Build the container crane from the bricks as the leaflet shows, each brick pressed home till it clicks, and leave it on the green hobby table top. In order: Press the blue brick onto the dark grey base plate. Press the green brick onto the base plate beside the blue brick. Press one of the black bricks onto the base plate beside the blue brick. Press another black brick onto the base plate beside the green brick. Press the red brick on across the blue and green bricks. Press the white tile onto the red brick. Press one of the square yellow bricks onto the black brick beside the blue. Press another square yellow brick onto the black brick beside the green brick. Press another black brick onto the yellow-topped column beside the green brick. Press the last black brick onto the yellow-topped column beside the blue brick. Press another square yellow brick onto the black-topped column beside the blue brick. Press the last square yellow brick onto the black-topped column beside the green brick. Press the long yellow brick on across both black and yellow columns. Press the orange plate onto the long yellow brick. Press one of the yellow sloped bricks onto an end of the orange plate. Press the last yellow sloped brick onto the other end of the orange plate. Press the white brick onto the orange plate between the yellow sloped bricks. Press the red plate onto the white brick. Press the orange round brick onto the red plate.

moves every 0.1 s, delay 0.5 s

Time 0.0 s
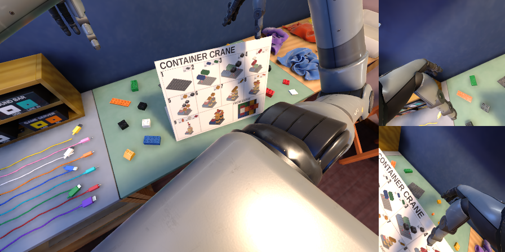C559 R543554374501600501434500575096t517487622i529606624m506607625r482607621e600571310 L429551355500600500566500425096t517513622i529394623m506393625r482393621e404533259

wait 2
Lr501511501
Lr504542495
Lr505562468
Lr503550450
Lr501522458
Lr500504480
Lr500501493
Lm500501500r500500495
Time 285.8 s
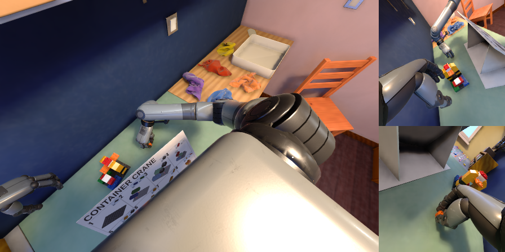C559 R445678329499600502455502411007t516533624i524557626m506555625r487540563e534603327 L387624260503600500455501411051t517487624i527420624m506420625r487460567e406582158

R500498500
R500490500499502500500r500501498
R500479501499504500500
R500467500499505500500
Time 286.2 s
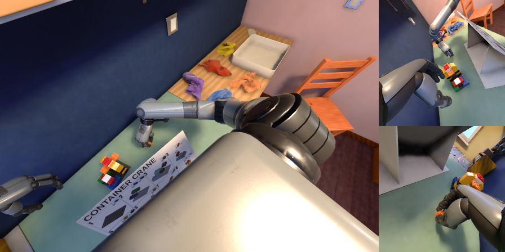C559 R445675329499600502455502411007t516532624i524557626m506555624r487540560e535603328 L387624260503600500455501411051t517487624i527420624m506420625r487460567e406582158

R500458500499506500500
R500451500499507500500
R500447499499507499500t502514496i499489496r500501500
R497445497499506499500t502516495i499488496m500495497
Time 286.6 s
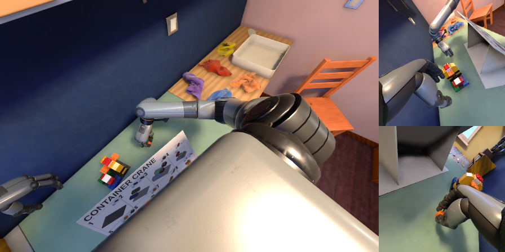C559 R445672329499600502453501412007t516532624i524557626m506555624r487542557e537602329 L387624260503600500455501411051t517487624i527420624m506420625r487460567e406582158

R494446495499506500500t503517495m500494497
R486451487499506500500
R478459478498507499500
R469476470498507499500t502515496m500496498
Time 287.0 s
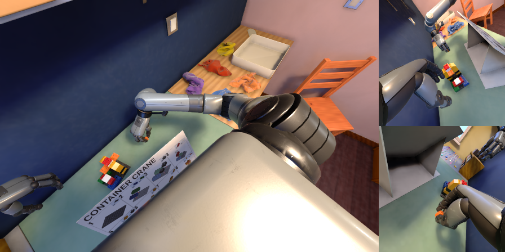C559 R445653329499600501445500417007t516532624i524557626m506555624r487542556e543598332 L387624260503600500455501411051t517487624i527420624m506420625r487460567e406582158

R463491464499507500500t502512496i499490496m500497498 L499500500
R460498461499507500500t502513496i499489496
R460500461499507500500t503515496m500496498
R460502461500507501500t503517495i499488496m500495498
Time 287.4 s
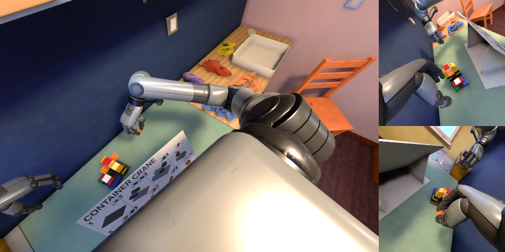C559 R440631325499600500437500423006t516533624i524557626m506554624r486543556e540594335 L387624260503600500455501411051t517487624i527420624m506420625r487460567e406582158

R462506463500507501500
R470516470499507501500i499487495
R480527480499507501500
R491530491500506501500
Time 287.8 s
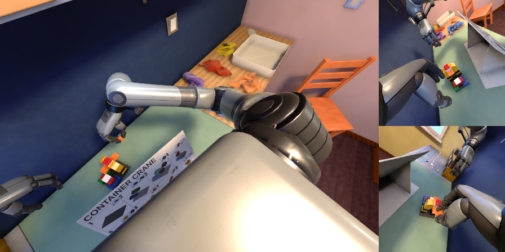C559 R425627309500600498429499430006t516532624i524556626m506554624r486543556e526597332 L387624260503600500455501411051t517487624i527420624m506420625r487460567e406582158

R498527498500504501500
R501521501t503514496i499488496m500496498
R501515501500501501500t503512496i499490496m500497498
R500509500i499489496
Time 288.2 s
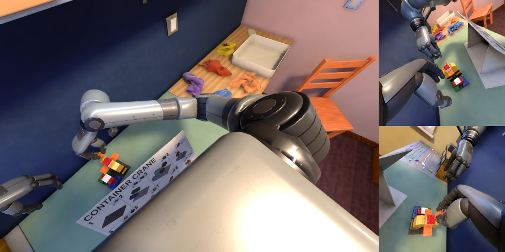C559 R410632295500600498422498438006t516533624i524556626m506554624r486543556e515600326 L387624260503600500455501411051t517487624i527420624m506420625r487460567e406582159

R500505500
R500502500m500497499
hold
hold
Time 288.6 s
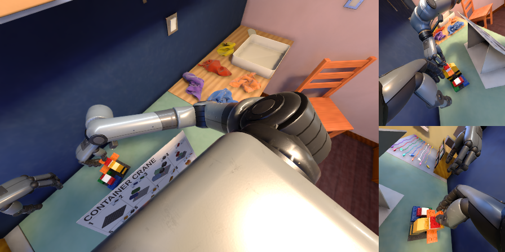C559 R409642294499600498419497442006t516533624i524557626m506554624r486543556e516603323 L387623260503600500455501411051t517487624i527420624m506420625r487460567e406582158

hold
hold
R500503501498500499500
R500505502497500498500
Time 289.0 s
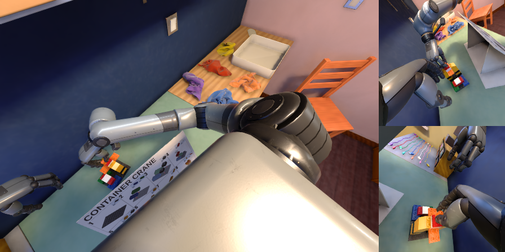C559 R409644294498600498419497442007t517532624i524556626m506554624r486543556e516603323 L387624260503600500455501411051t517487624i527420624m506420625r487460567e406582158

R500505502498500499500
R500503501
R500504500
R500505499
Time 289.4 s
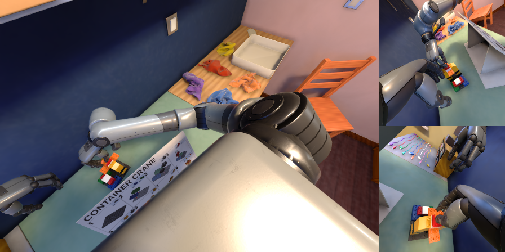C559 R409644294499600496419497442007t517532624i524556626m506554624r486543556e516603323 L387624260503600500455501411051t517487624i527420624m506420625r487460567e406582158

Rt502514496
Rt502515496i499489496
R500502501t501514496i499491496
Rt501515496i499490496m500495498
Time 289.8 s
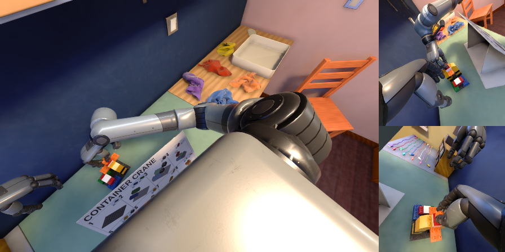C559 R408646295500600495419497442007t517532623i524556626m506554624r486543556e516604322 L387624260503600500455501411051t517487624i527420624m506420625r487460567e406582158

Rt502516495i499489496m500494497
Rt502517495
R500501500
R500498500
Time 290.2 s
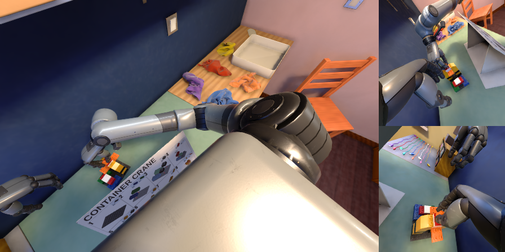C559 R409647294500600495419497442006t517532624i524555625m506555625r486543556e516604322 L387624260503600500455501411051t517487624i527420624m506420625r487460567e406582158

R499496500
R498495500t501514496i499489496m500495498
R499496500t501512497i499490497m500496498
hold
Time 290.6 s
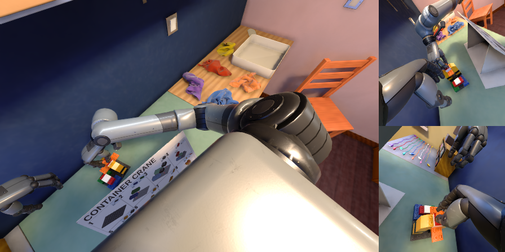C559 R409647294500600495419497442006t517533624i524555625m506555624r486543556e516604322 L387624260503600500455501411051t517487624i527420624m506420625r487460567e406582158

R500500500i499491497
R500503500
R500505500
R500504499
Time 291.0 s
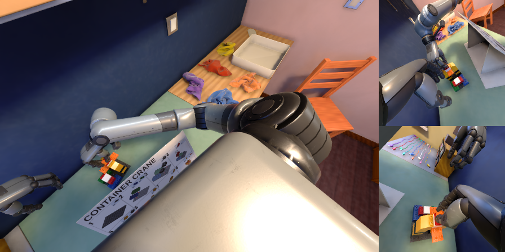C559 R408646294500600495419497442007t516532624i524555626m506556625r486543556e516603322 L387624260503600500455501411051t517487624i527420624m506420625r487460567e406582158

hold
R500502500t502515495i499491496m500495498
Rt502516495i499490496
Rt502518494i499489496m500494497
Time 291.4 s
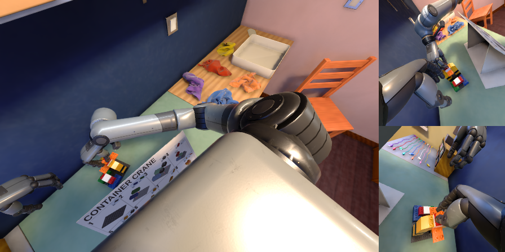C559 R408647294500600495419497442007t516532624i524555626m506555625r486543556e516604322 L387624260503600500455501411051t517487624i527420624m506420625r487460567e406582158

hold
R500501500
R500499500
R500496500
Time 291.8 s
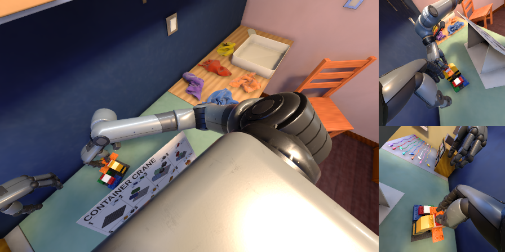C559 R408647294499600495419497442006t516532624i524555625m506555625r486543556e516604322 L387624260503600500455501411051t517487624i527420624m506420625r487460567e406582158

R499495500t503515496i499490496m500495498
R499496500t502512496i499491496m500496498
hold
R500501500i499491497
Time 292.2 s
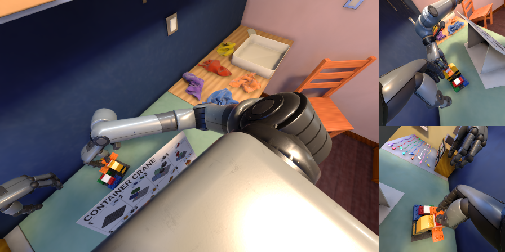C559 R408647294500600495419497442006t516533624i524555626m506556624r486543556e516604322 L387624260503600500455501411051t517487624i527420624m506420625r487460567e406582158

R500503500
R500505500
R500504500
hold
